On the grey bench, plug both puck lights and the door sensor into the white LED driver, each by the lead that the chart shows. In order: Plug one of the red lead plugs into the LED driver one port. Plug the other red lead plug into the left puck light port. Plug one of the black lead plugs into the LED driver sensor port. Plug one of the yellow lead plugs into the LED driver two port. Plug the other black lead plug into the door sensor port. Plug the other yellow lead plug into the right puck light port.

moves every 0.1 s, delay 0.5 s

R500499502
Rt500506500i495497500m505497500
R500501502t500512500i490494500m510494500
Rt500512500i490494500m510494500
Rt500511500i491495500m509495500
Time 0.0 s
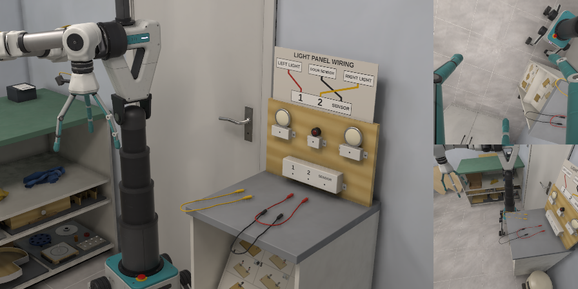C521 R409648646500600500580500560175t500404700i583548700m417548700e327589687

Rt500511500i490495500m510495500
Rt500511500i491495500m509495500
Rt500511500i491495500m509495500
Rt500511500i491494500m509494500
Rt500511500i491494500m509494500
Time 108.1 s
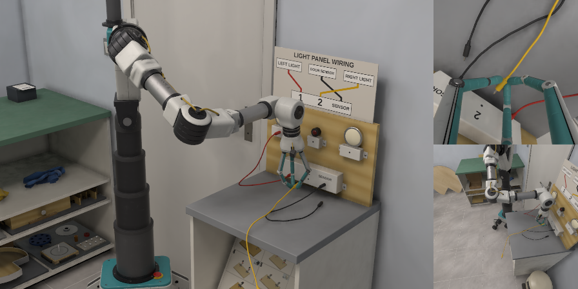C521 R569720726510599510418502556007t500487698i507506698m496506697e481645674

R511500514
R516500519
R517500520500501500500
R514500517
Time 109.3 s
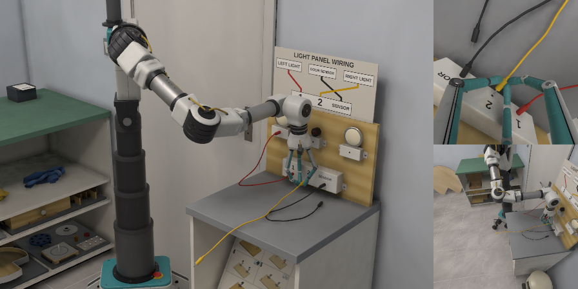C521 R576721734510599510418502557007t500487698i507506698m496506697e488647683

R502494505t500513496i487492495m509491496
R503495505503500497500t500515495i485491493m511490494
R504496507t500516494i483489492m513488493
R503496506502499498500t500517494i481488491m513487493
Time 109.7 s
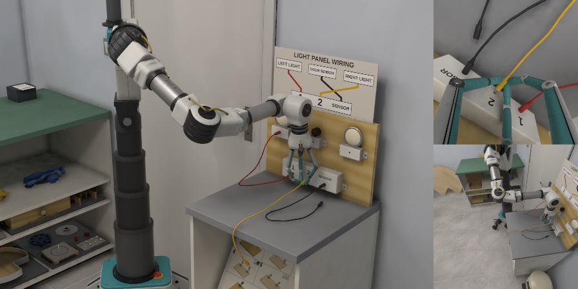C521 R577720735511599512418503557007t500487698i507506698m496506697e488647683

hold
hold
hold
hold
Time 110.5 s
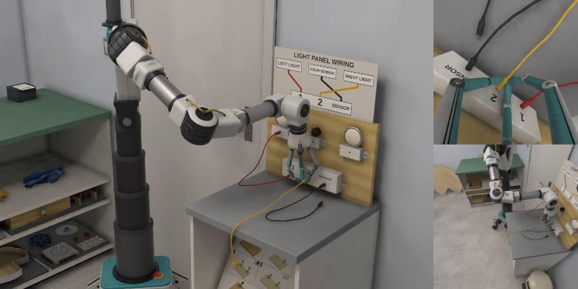C521 R578719736515598516418503557006t500487698i507506698m498505697e486647681

hold
hold
R499498503503500498500t500514495i483490492m510490494
R497498500506501496500t500506498i493496497m504496498
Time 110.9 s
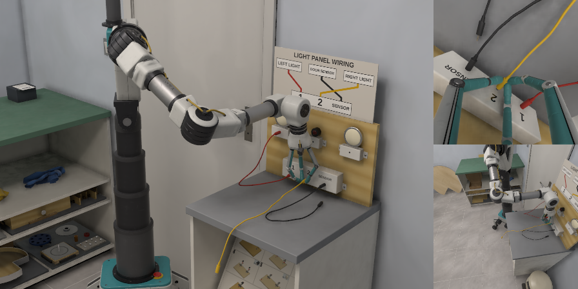C521 R578719736515598516418503557006t500487698i507506698m498505697e486647681

R496499499511502492500t500499500i501500500m499500500
R495500497515502488500t500499500i501500500m499500500
R494501496518503486500t500499500i501501500m498501500
R494502494519503485500t500498500i501501500m498501500
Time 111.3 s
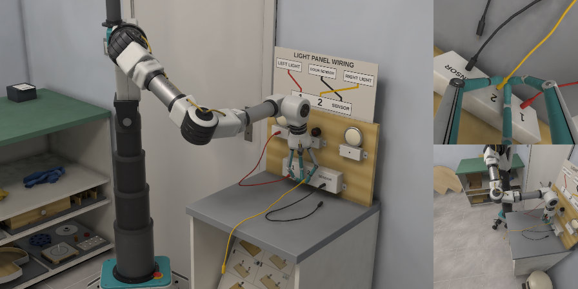C521 R578719736515598516418503557006t500487698i507506698m498505697e486647681

R494503494520503485500t500496500i504502500m495502500
R494503494520503485500t500494500i507503500m490503501
R494503494520503485500t500496501i506502501m490503502
R494504494520503485500t500502501i502500501m494500502
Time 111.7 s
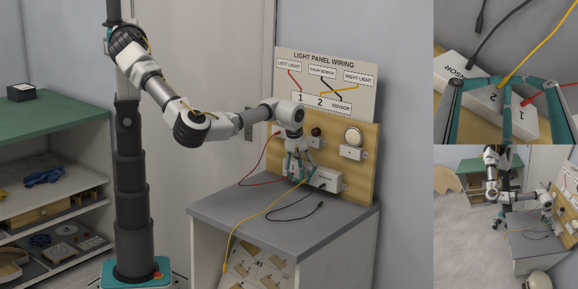C521 R578719736524593527419504559010t500485699i509507698m497506697e481648676

R495504494520503484500t500502500i497497500m501497501
R495505495520503484500t500508498i489493497m511493497
R495505495520503484500t500503499i498498499m502499499
R496506495520503485500t500500501i504502501m496502501
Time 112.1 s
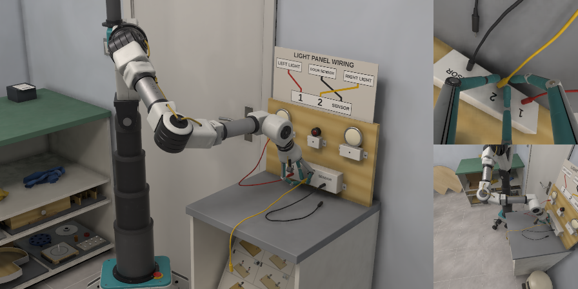C521 R578719735539581544422504562022t500480699i514510698m489509697e467648667

R497505496520504485500t500497501m493504502
R498504498519504486500t500498501
R497502500514503489500
Re486525515
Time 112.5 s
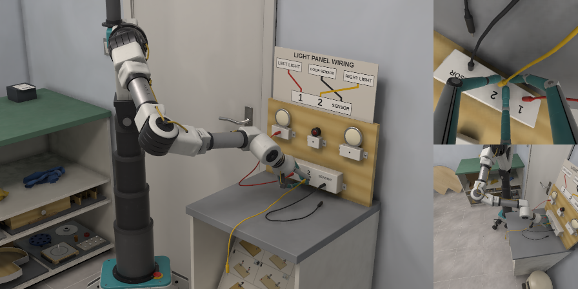C521 R577720735553561559424503565011t500485698i509505697m491505697e457648662

R498498500
hold
hold
hold
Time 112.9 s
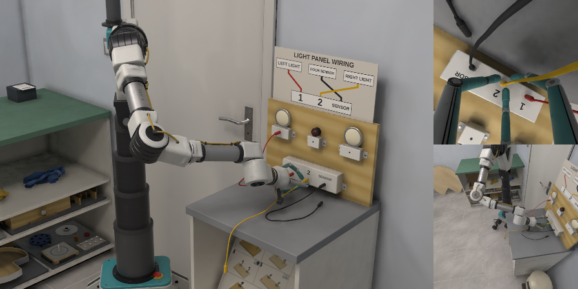C521 R577721734563539567427500568022t500482700i515509699m485509699e449655664

hold
hold
Rt500501500
R499498502t500505498i495497498m506497498
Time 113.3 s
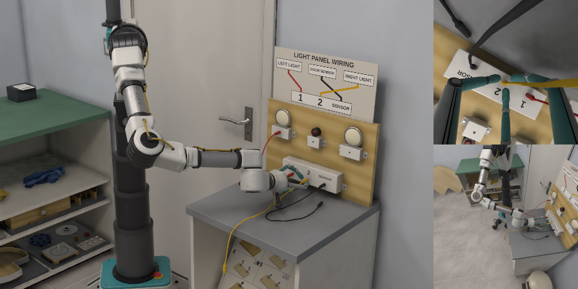C521 R577721733565533568428500569022t500482700i515509699m485509699e446661667

Rt500501500i500500501m500499500e497506505
Rt500503499i497499499m503498499
R498498501t500508498i490495497m509495497
R498498501t500500501i499500500m500500501
Rt500504499i494496498m506497498
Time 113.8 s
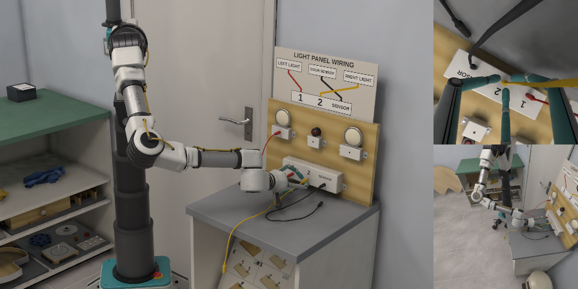C521 R577721733565533568428500569022t500482700i515509699m485509699e446661667

Rt500496501i505503502m496502502
Rt500502501i500500502m501500502
Rt500501500i501500501m501500500
Rt500509497i489493496m511493496
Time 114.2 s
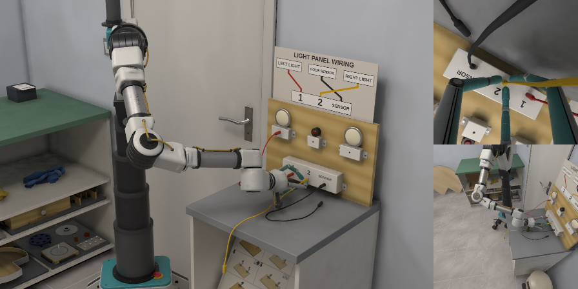C521 R577720734565533568428500569011t500488698i510506698m490506698e445662668

Rt500515494i481489491m519489491
R499498501t500511496i487493495m514491494
R499497501
R500497502
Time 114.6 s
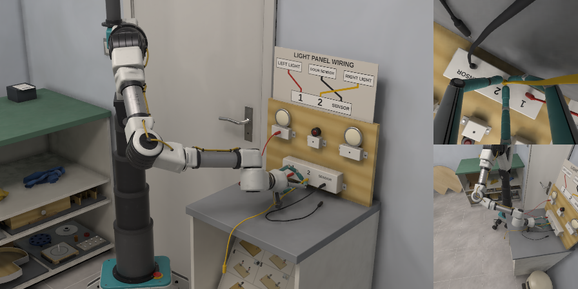C521 R577720734565533568428500569013t500487699i511506699m489507699e445662668

R501497503
R502498504i488493495
Rt500511497m515491494
R501498504t500512496i485491493m517490493
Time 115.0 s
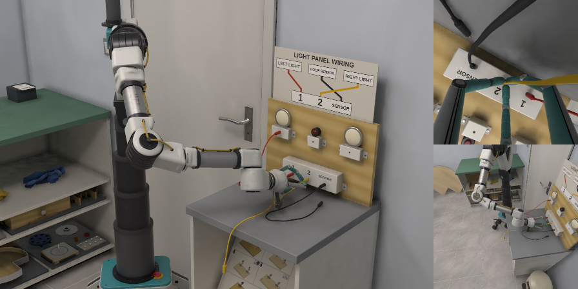C521 R577720734565533568428500569004t500491698i506504698m492505698e445662668

Rt500514495i483490492m519488491
Rt500515494i481489491m520487490
Rm519487491
Rt500516494i480488490m521486490
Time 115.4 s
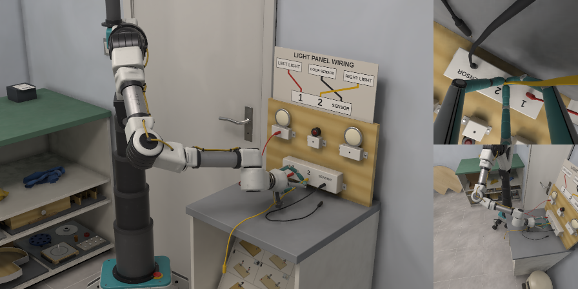C521 R577720733565533568428500569004t500491698i506504698m492505698e445662668

Rt500521491i473485485m528483485
R501498505t500522491i472484485m529482485
R502498506
R503498508
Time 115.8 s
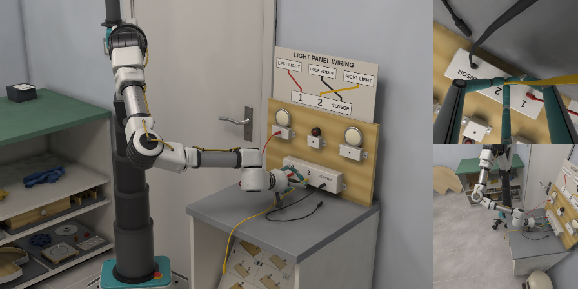C521 R577720733565533568428500569004t500492698i506504698m493506698e446662668

R504498509
R505498510
R506498511
R507498512
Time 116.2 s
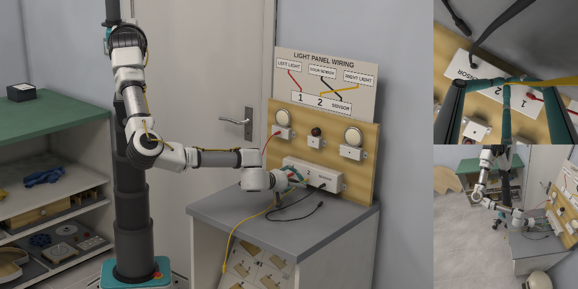C521 R577720734565533568428500569003t500492697i506504698m493506698e446662668

hold
R505498510
hold
hold
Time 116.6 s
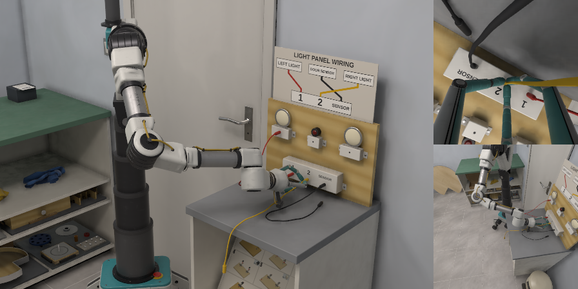C521 R578720734565533568428500569003t500493697i506504698m494507698e446662668

hold
R501499505
R498499501
R497500499
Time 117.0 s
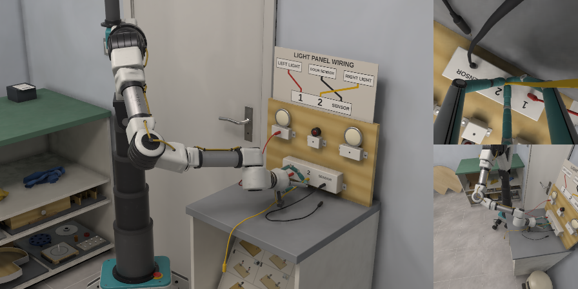C521 R578720735565533568428500569003t500493697i506504698m494507698e447662668

R497500499m527481485
Rt500513495i481489491m519486490
Rt500499500i498498498m502495498
Rt500489502i509505501m491502501
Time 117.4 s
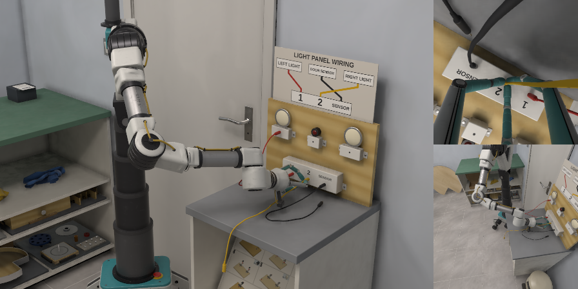C521 R578720735565533568428500569003t500493697i506504698m494507698e447662668

Rt500488502i511507502m489503502
Rt500490502i511507502m489504502
Rt500497501i505503501m495502501
Ri501500500m499501500
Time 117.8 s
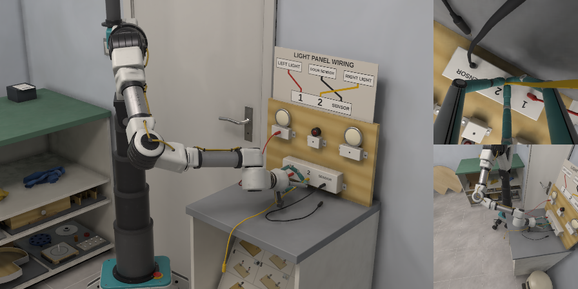C521 R578720735565533568428500569003t500492697i506504698m494507698e446662669

Rt500501500m501500500
R498497499497499502500t500501500
R496495498494499505500i499500500
R494493495489498509500e517458473
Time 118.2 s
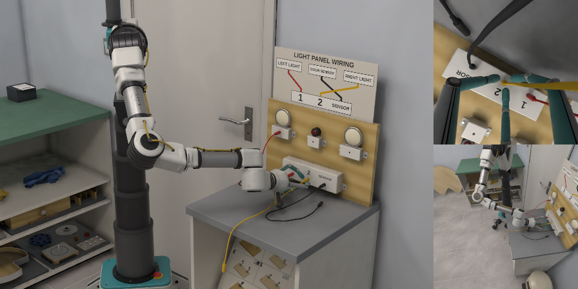C521 R578721734565533568428500569026t500480699i516510699m483509700e446663669

R492493494485497512500e522447470
R491491492482497513500e523446474
R490491491481497514500e519456482
R490490491481497515500e515468489
R491490491481498515500
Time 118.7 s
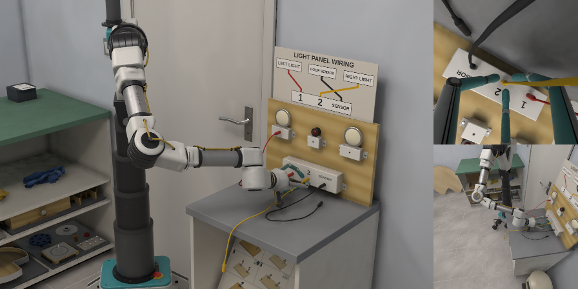C521 R578720734564536568427500569027t500480700i517510699m483510700e447660667

R493490491480498515500
R495489491480498515500
R496487492480497515500
R498485493480497516500
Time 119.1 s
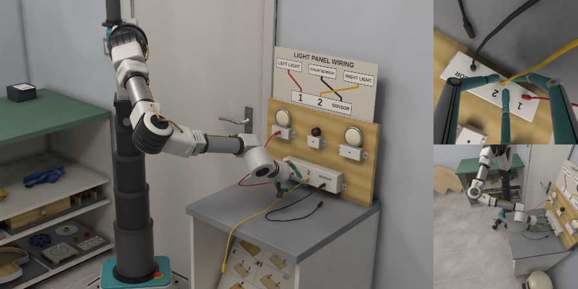C521 R575720731556555562425502566026t500481700i517510699m483510700e453644658

R500484493480497516500
R502484494480497516500
R503484495480497515500
R503484496480497515500
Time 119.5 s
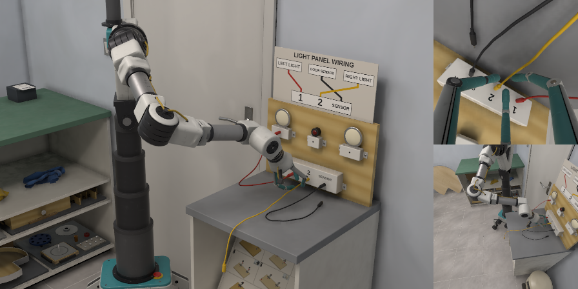C521 R572718727543575550423502563026t500481700i517510699m483510700e458638657

R503484496480497515500
R503484497481497515500
R502488498486498511500
hold
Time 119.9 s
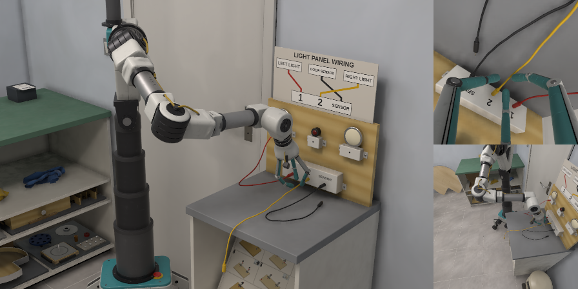C521 R571715723527590533420502560026t500481700i517510699m483510700e468638661

hold
hold
hold
hold
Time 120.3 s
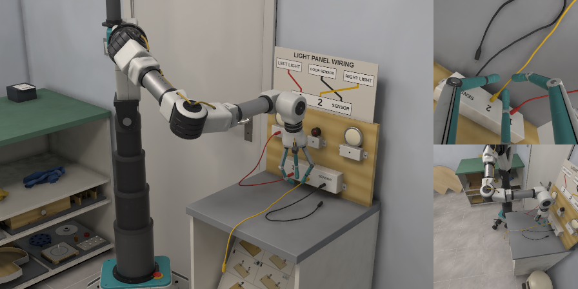C521 R571711720511598514418501557026t500481700i517510699m483510700e480638670

R502500494499500500500t500502500i499499500m502499500
R506502486498501501500t500506498i494496498m507496498
R511505476t500502500i499499500m502499500
R515508469497502502500t500502499i498499499m503498499
